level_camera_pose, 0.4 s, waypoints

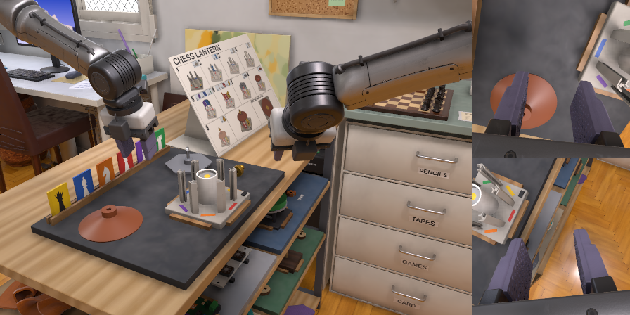R 92 305 673, -6 74 67, 100 0 9, 44. L -210 365 809, 10 97 21, 95 -2 -32, 44. Base. Camera 513, -1 43 90, 100 2 0
R523576418494574567600500509044 L447591452510597521595498468044 B500500500

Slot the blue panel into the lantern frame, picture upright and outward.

L415594456520591537588500453044
